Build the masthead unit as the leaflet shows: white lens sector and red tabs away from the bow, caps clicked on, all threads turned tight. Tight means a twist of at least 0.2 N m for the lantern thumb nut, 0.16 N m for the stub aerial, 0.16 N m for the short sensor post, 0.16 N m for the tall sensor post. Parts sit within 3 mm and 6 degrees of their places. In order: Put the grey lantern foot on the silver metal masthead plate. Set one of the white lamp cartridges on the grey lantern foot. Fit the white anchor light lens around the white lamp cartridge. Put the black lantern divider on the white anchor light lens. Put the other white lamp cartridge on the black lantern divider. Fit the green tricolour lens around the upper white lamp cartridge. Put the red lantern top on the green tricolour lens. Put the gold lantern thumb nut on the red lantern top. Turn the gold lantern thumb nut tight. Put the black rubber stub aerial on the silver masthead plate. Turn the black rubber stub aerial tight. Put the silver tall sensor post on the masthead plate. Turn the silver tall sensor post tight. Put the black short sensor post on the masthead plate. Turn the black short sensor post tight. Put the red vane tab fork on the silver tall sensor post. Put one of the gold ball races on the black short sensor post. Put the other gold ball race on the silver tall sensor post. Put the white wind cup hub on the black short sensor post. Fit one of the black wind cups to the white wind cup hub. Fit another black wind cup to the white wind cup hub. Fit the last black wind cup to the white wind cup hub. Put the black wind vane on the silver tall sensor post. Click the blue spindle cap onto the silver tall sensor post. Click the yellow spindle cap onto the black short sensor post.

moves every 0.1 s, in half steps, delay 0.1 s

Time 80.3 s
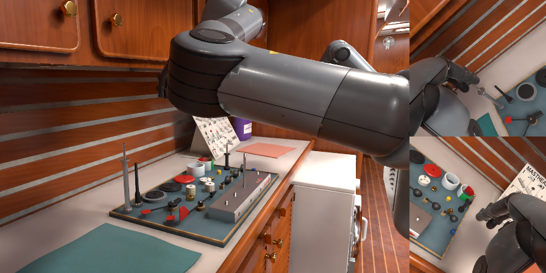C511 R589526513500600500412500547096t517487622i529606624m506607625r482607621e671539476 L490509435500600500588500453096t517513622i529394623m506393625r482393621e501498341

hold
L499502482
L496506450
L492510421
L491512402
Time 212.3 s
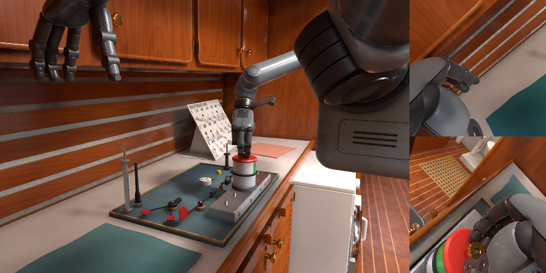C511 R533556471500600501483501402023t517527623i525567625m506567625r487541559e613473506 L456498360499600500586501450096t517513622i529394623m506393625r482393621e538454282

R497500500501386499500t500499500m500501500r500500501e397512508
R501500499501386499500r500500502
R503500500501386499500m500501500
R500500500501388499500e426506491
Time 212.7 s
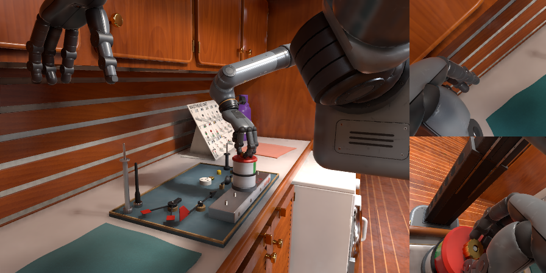C511 R532557471499600500560500420026t517526623i526569625m506568624r487541560e593476508 L455498361500600500586500450096t517513622i529394623m506393625r482393621e538454282

R497500500501388499500t500499500r500499503
R499500499503386497500r500499504
R499500499503386500500r500500505e459500489
R500498500503396500500
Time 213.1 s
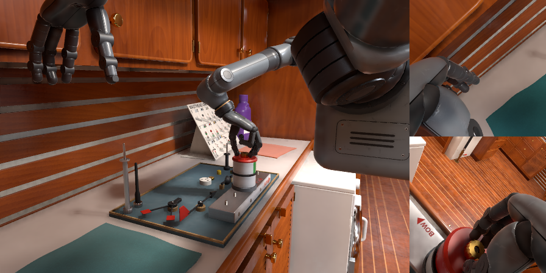C511 R532557471500600500599500489026t517526623i526569625m506568624r487540563e580477507 L455498361500600500586500450096t517513622i529394623m506393625r482393621e538454282

R501498499501434499500
R500500500501474499500
hold
R500500500
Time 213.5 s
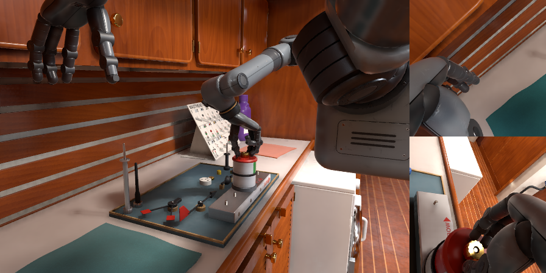C511 R532557471500600500592500539027t517525623i526569625m506568624r487540566e576477505 L456498360500600500586501450096t517513622i529394623m506393625r482393621e538454282

Rt500502500i500497500m500498500r500500501
R503498497t500504500i500495500m500496500
Ri500495500m500496500
R503498497t500503500i500500499m500496500
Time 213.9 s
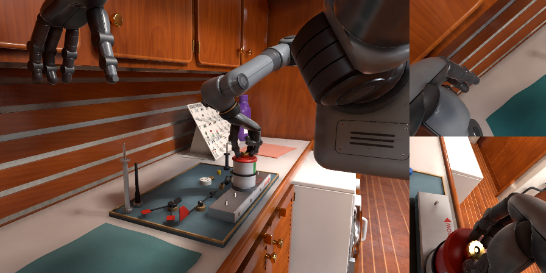C511 R532557471500600500592500539023t517527623i525567625m506567624r487540567e576477505 L455498361500600500586500450096t517513622i529394623m506393625r482393621e538454282

R501500499499504501500t500499500i500498499m500501500
R500500500499522501500t502514496i499491498m500494498r500500498
R500500500500542500500t503529489i499483495m500487494r500500497
R500500500500552500500t505539481i498478492m500482491
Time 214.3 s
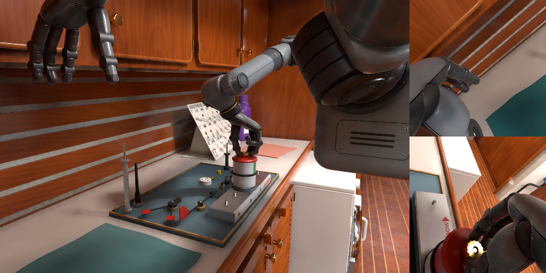C511 R533557471500600500595500533020t516528623i525565624m506564624r487540567e577477506 L455498361500600500586500450096t517513622i529394623m506393625r482393621e538454282

R500500500500552500500t506538482r500500497e507496501
R500498500500552500500t507532487i498481494m500486494r500500497
R500498500500550500500t507526490i499484495m500488495r500500497
R500500500499532501500t507527489r500500497
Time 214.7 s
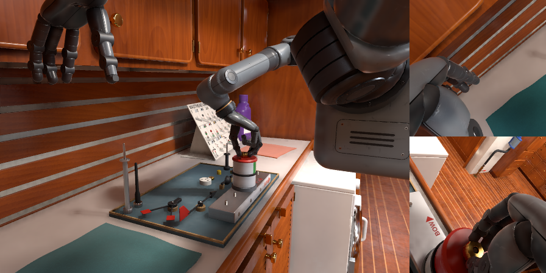C511 R532557471500600501600500495016t514531623i525564624m506563623r487541563e579477506 L455498361500600500586500450096t517513622i529394623m506393625r482393621e538453282

R500500500t507528488r500500497
hold
Rt508529488i499483494m500487494r500501498
R500500500500504500500t508527490i499484495m500488495r500501498
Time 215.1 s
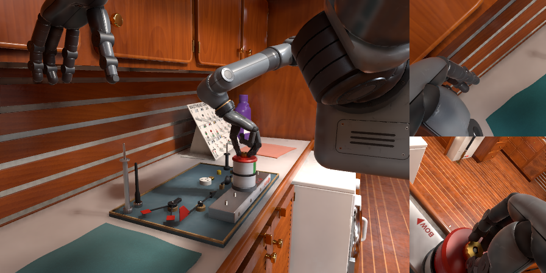C511 R532556471500600500598500481016t514531623i525564625m506563624r487541559e580477507 L455498361500600500586500450096t517513622i529394623m506393625r482393621e538453282

R500500500500522500500
R500500500500542500500
R500500500500552500500t507526490m500489495r500501499
R500500500500554503500e531492505
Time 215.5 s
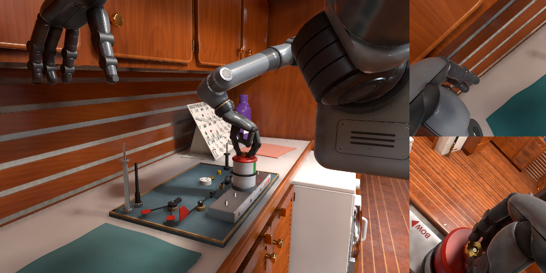C511 R532556471500600500594500466017t515530623i525564625m506563624r487542557e582477507 L455498361500600500586500450096t517513622i529394623m506393625r482393621e538453282

R500500500500554503500t507525491i499485495
R500500500499550501500
R500500500500532500500
R500500500500512500500
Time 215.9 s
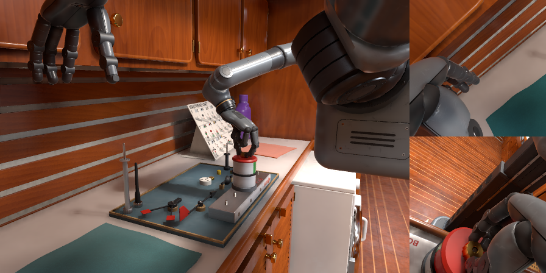C511 R532556471500600501574501433017t515530623i525564625m506563624r486542556e589476508 L455498361500600500586500450096t517513622i529394623m506393625r482393621e538453282

hold
hold
R500500500499520501500
R500500500499536501500t509526491i499486495m500490496
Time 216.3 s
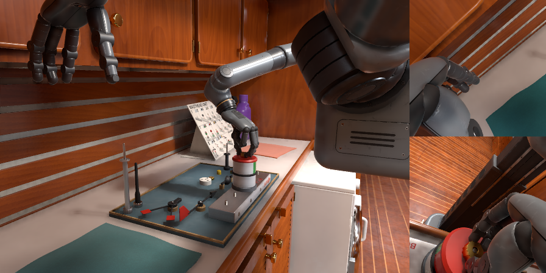C511 R532556471500600501571500430017t514530623i525564625m506563624r486542556e590476508 L455498361500600500586500450096t517513622i529394623m506393625r482393621e538453282

R500500500500526500500
hold
R499500501500504500500t511527490
hold
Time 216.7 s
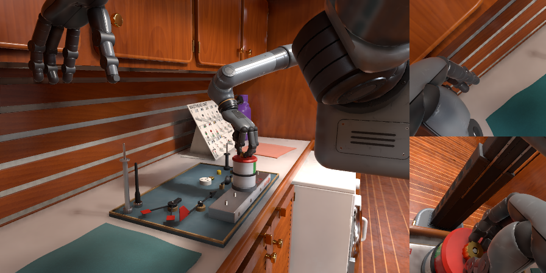C511 R532556471500600500559500419017t514529623i525564625m506563624r486542556e593476508 L456498361499600500586500450096t517513622i529394623m506393625r482393621e538453282

Rt508520494i499489497m500492497
R500500500t502507499i500496499m500497499
Rt496499500i500501500m500501500
Rt497498500i500501500
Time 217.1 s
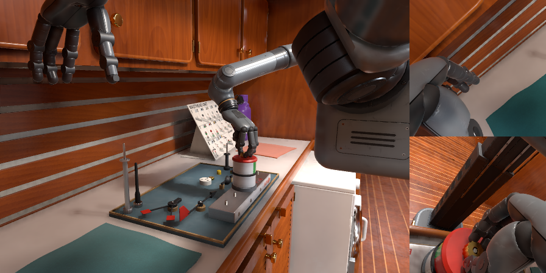C511 R533556471500600500558500419018t517529623i525564625m506563624r486542556e593476509 L456498361500600500586500450096t517513622i529394623m506393625r482393621e538453282

Ri500502500m500502500
Rt499498500i500502500m500502500
Rt500494500i500505500m500506500r500499502
Rt501492500i501508500m500508500r500499505
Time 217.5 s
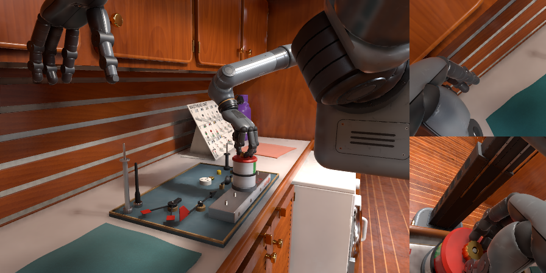C511 R532556471500600500558500418023t514527623i525567625m506566624r486542556e594476509 L455498361500600500586500450096t517513622i529394623m506393625r482393621e538453282

Rt502494500i501506500m500506500r500499505
Rt502498500i500502500r500499506
Rr500499505
Rr500499504
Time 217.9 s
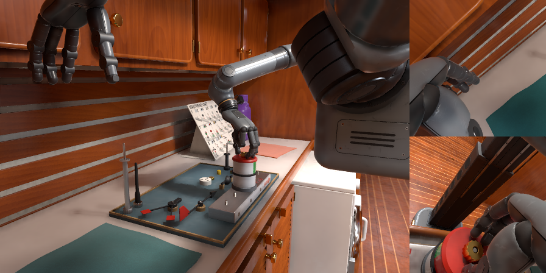C511 R532556471500600500558500418037t516520624i526574625m506573624r487541562e594476509 L455498361500600500586500450096t517513622i529394623m506393625r482393621e538453282

hold
Rr500500501
R500496500r500500501
R494476500501508499500
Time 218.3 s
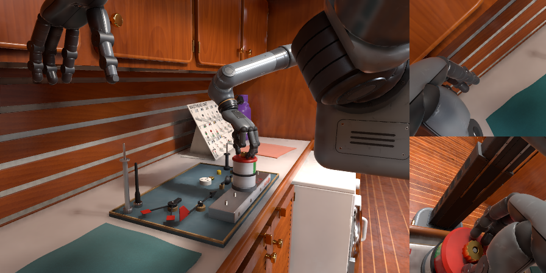C511 R532556471500600500558500418036t516520624i526573625m506573624r487540566e594476509 L455498361500600500586500450096t517513622i529394623m506393625r482393621e538453282

R487458502501518499500e507480496
R470464505501536496500e498482496
R454480509503552491500
R441500513501562490500
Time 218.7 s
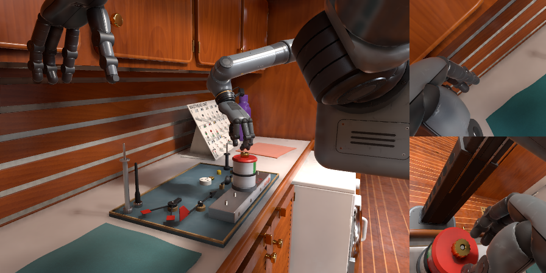C511 R528550472503600501541500409036t516520624i526573625m506573624r487540567e594473508 L456498361499600500586501450096t517513622i529394623m506393625r482393621e538453282

R437512515500566492500
R437520515498566490500
R438524513498566490500e482508499
R441526513497566492500e483502498
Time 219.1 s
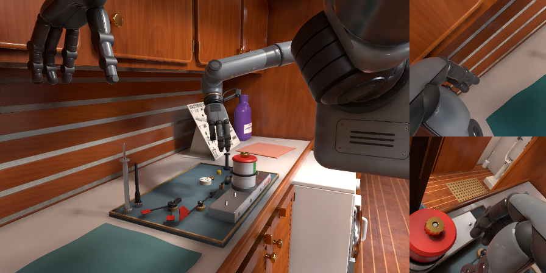C511 R515552475511599498494498400036t516520624i526573625m506573624r487540567e590475508 L455498361500600500586500450096t517513622i529394623m506393625r482393621e539453282

R441524513496566493500
R440524512496566493500
R439526509494566495500
R439526506493566496500
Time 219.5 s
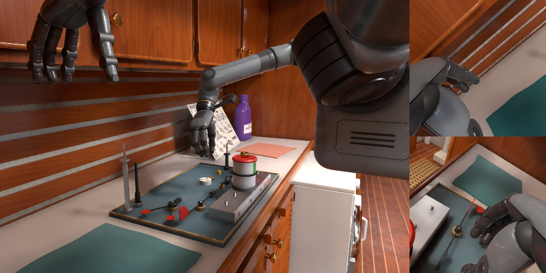C511 R502557477515598488447498415036t516520624i526573625m506573624r487540567e586477508 L455498361500600500586501450096t517513622i529394623m506393625r482393621e538454282

R442528503493566496500e484496496
R442528501491568497500
R442526495490566499500
R439528492492562500500
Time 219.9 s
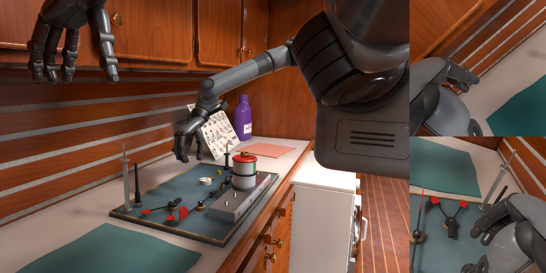C511 R489563478510596475413496451036t516520624i526573625m506573624r487540567e582477507 L455498361499600500586500450096t517513622i529394623m506393625r482393621e538454282

R432530488494552500500e440476477
R413538476496532502500e413498468
R396546465
R390550460
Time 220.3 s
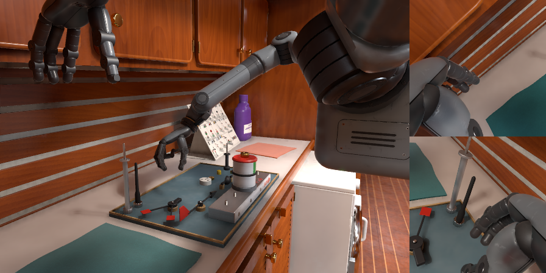C511 R472570474502595468402495480036t516520624i526573625m506573624r487540567e570475503 L456498361499600500586501450096t517513622i529394623m506393625r482393621e538453282

R394548458
R413544465
R435536472
R466520484
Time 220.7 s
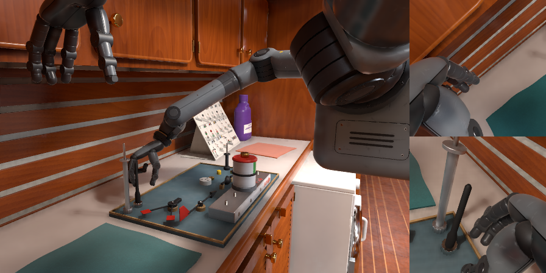C511 R451580466502595468402496480036t516520624i526573625m506573624r487540567e551489493 L455498361500600500586500450096t517513622i529394623m506393625r482393621e539454282

hold
R500502500
hold
R503504497
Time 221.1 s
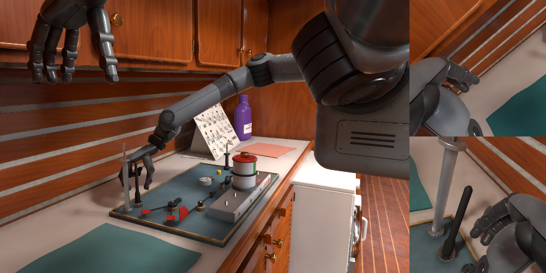C511 R448581465501595469402495480036t516520624i526573625m506573624r487540567e548493490 L455498361500600500586500450096t517513622i529394623m506393625r482393621e538454282

R502516486e491498492
R503528473
R507534466
R509532467499500499500t501503500i500496499m500498500
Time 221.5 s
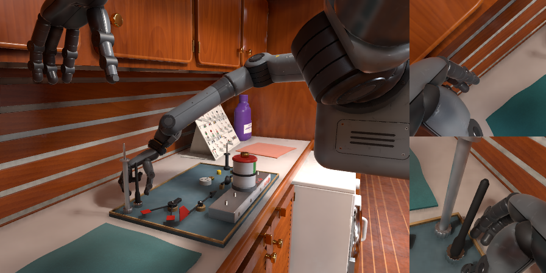C511 R449586461501595469402495480036t516520624i526573625m506573624r487540567e546494489 L455498361500600500586500450096t517513622i529394623m506393625r482393621e538453282

R506524473t501505500i499494499m500496500
R505518483t500505500m500496500
Rt500504500i500496500m500496500
R500502497t500504500i500497500m500496500
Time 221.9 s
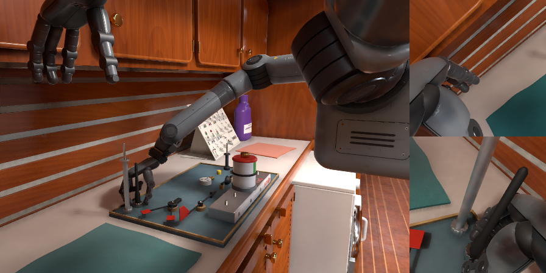C511 R450590456502595468402495480027t517525624i525567624m506569624r487540567e545495487 L455498361500600500586500450096t517513622i529394623m506393625r482393621e538453282

Rt500504500i500497501m500496501
Rt500499500i500497500m500496500
Ri500496500m500496500
Rm500495500
Ri500499500
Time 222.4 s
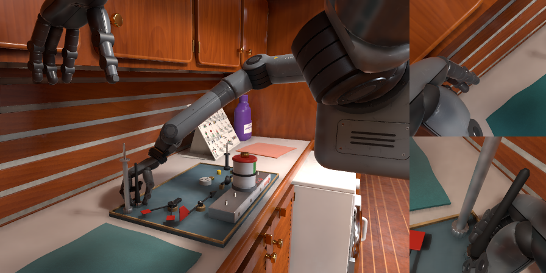C511 R450590456502595468402495480022t517526624i525564625m506565624r487540567e544495487 L455498361500600500586500450096t517513622i529394623m506393625r482393621e538453282

Ri500501500m500495500
Rt500506499i500498499m500499499
R503504500t501513497i500494498m500496498r500500498
Rt502519495i499491498m500493497r500500497
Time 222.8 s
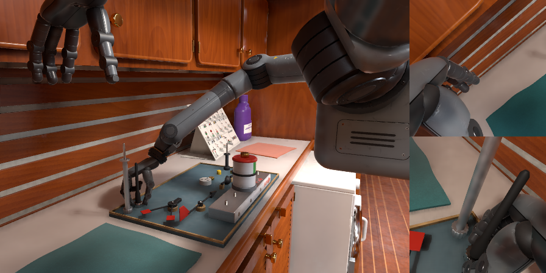C511 R450590456501595468402495480021t517525624i525563624m506562625r487540567e544495487 L455498361500600500586500450096t517513622i529394623m506393625r482393621e538453282

R501498501t502518495i499491498m500492497r500500497
R501492501r500500497
R500484500i499491497m500491497r500500497
R501478501500498500500m500491496r500500497
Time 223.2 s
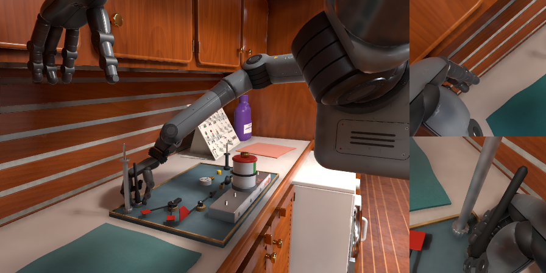C511 R450590456502595468402495480018t517528623i525562625m506563624r487540563e544494487 L455498361500600500586500450096t517513622i529394623m506393625r482393621e538454282

R506478500500488500500r500500497
R511480502500478500500
R520482508500464500500r500501497
R533484512500452500500e519538515
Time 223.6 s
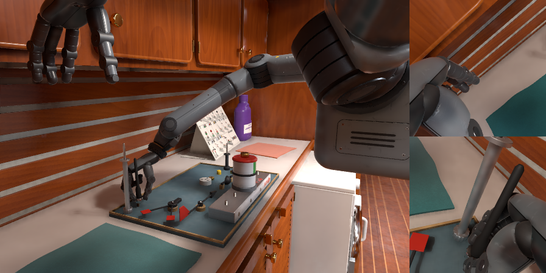C511 R451586456504595469404495472017t517528623i525562625m506563624r487540560e547495489 L455498360500600500586500450096t517513622i529394623m506393625r482393621e538454282

R543490513500444500500e513536507
R548490510499436499500r500501499e498530493
R553492508500434497500
R553492508500432497500
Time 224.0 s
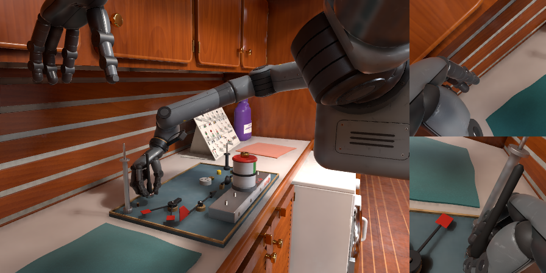C511 R460583459516595473423495437017t517528623i525561625m506563624r487541557e550503491 L455498361500600500586500450096t517513622i529394623m506393625r482393621e538454282

R553494508500434497500
R553492508500432497500
R554494507500432497500
R555494505500434497500e481496479
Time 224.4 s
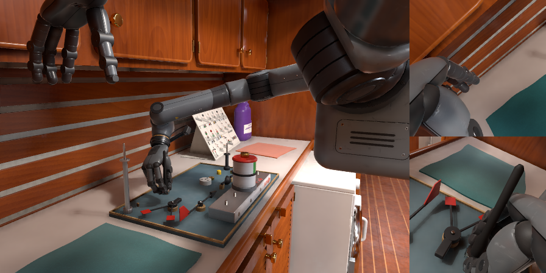C511 R472581461527595484462495408017t517528623i525561625m506563624r487542557e546506487 L455498361500600500586500450096t517513622i529394623m506393625r482393621e538453282

R555492502501434499500e485490486
R555490497501432499500e490490490
R556492495501432499500e493488496
R556494492500432497500
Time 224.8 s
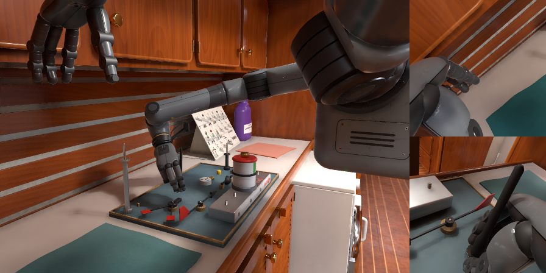C511 R484580462531595499510496401017t517528623i525561625m506563624r487542557e544505485 L455498361500600500586500450096t517513622i529394623m506393625r482393621e538453282

R556492490501432499500
R556492487501432499500
R558492485501432499500e503482508
R557494483501434499500e502478507
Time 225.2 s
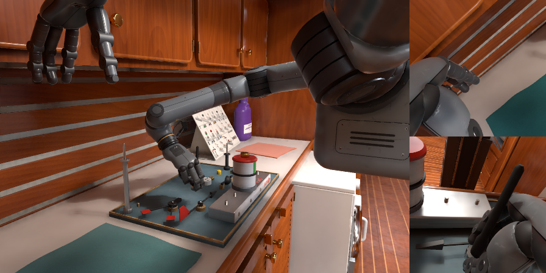C511 R495579461527595514556496417017t517528623i525561625m506563624r487542557e545502486 L455498361500600500586500450096t517513622i529394623m506393625r482393621e538454282

R556494478501434499500
R557494477500434497500
R554494477500434497500
R554492477501434499500e494468497
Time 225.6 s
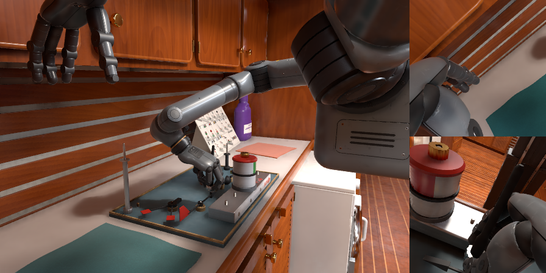C511 R507578457518595526588496453017t517528623i525561625m506563624r487542557e546499488 L455498361500600500586500450096t517513622i529394623m506393625r482393621e538453282

R554492477501434499500e490454493
R554492477501436499500e493460493
R552494477500438497500e493470493
R546494480499444499500e490460488 Le500500500
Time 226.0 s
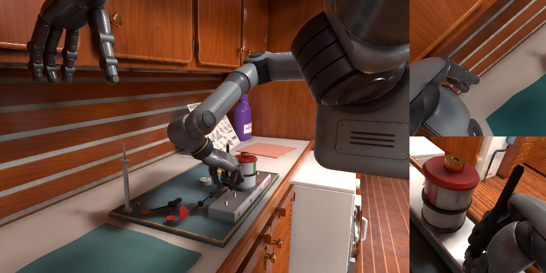C511 R518576453504595532600496501017t517528623i525561625m506563624r487542557e545491488 L455498361500600500586500450096t517513622i529394623m506393625r482393621e538454282

R536500485500456500500e488464483
R527504492501468499500e494486492
R513502495501482499500
hold
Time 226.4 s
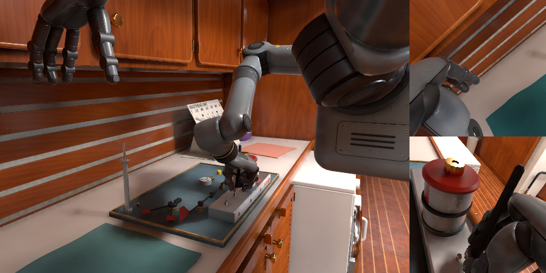C511 R526576449493595531594495534017t517528623i525561625m506563624r487542557e543485485 L455498361500600500586500450096t517513622i529394623m506393625r482393621e538454282

hold
hold
R493500513504500493500
R487502526507500487500e491490489
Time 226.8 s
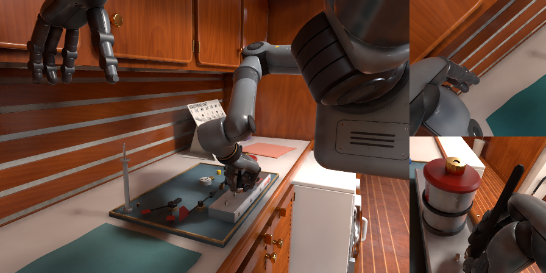C511 R526576449493595531593495537017t517528623i525561625m506563624r487542557e543485485 L455498361500600500586500450096t517513622i529394623m506393625r482393621e538454282

R488508524505500489500e485490481
R492510514e488488483
R497508506
hold
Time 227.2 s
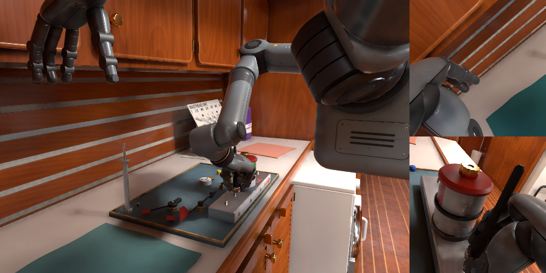C511 R524578454499594535592487537017t517528623i525561625m506563624r487542557e541484482 L455498361500600500586500450096t517513622i529394623m506393625r482393621e538454282

hold
hold
hold
R500502500
R500504500
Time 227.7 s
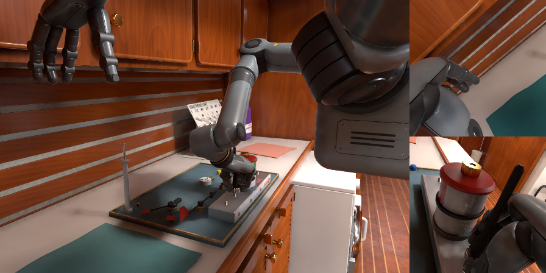C511 R524578454499594535592487537017t517528623i525561625m506563624r487542557e541484482 L455498361500600500586500450096t517513622i529394623m506393625r482393621e538454282

R500504500
R500504500
hold
R500500500
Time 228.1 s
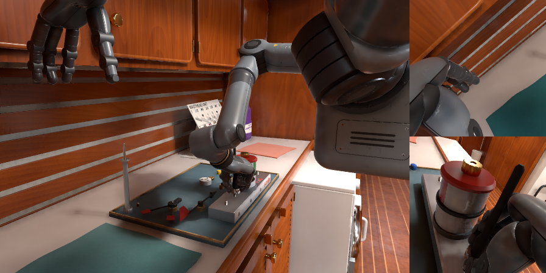C511 R524579454499594535592487537017t517528623i525562625m506562624r487542557e541484482 L455498361500600500586500450096t517513622i529394623m506393625r482393621e538454282

Rt500516496i499490497m500492497r500501499
hold
hold
hold
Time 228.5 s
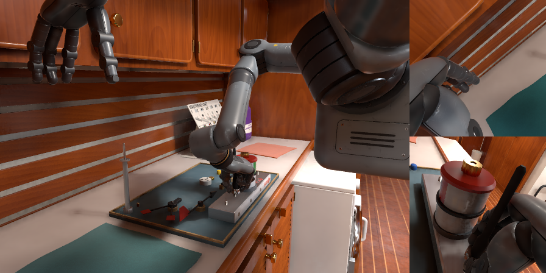C511 R524579454499594535592487537018t516528623i525561625m506563624r486543556e541484482 L455498361500600500586500450096t517513622i529394623m506393625r482393621e538454282

hold
R504490496497500503500
R507482490496500507500t502517496
R511484480495500509500
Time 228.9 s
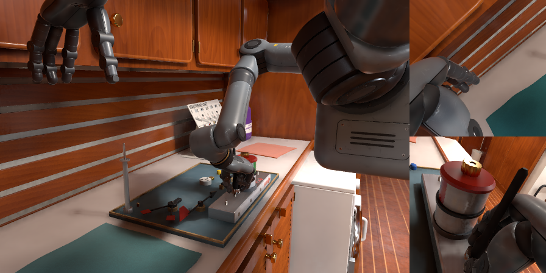C511 R524578453498594534592488537018t515527623i525561624m506563624r486543556e541483482 L455498361500600500586500450096t517513622i529394623m506393625r482393621e538454282

R513494474495500509500
R509498481
Rt504517495
hold
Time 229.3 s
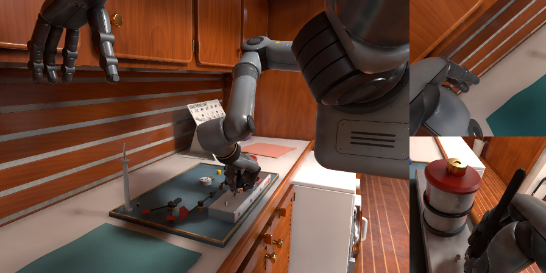C511 R526576449493595531593495537018t515528624i525561625m506563624r486543556e542482483 L456498361500600500586500450096t517513622i529394623m506393625r482393621e538454282

R500500500
R500500503
R495500514501500499500
R488502524504500496500
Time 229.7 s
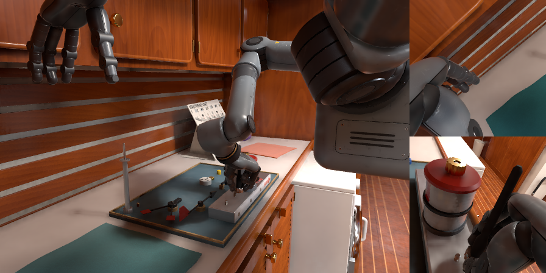C511 R526576449493595531593495537017t517528624i525561625m506562624r486543556e542482483 L455498361500600500586500450096t517513622i529394623m506393625r482393621e538454282

R489508523
R492510514503500497500
R496506507
hold
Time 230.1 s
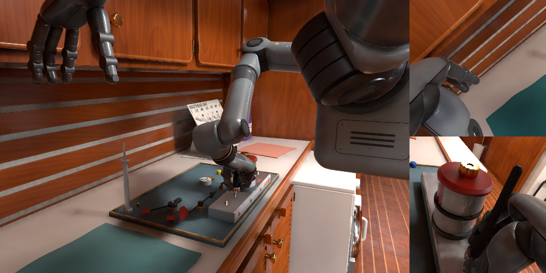C511 R524578454496594533593491537017t517528624i525561625m506562624r486543556e542483484 L455498361500600500586500450096t517513622i529394623m506393625r482393621e538454282

hold
hold
R500502500
R500504500
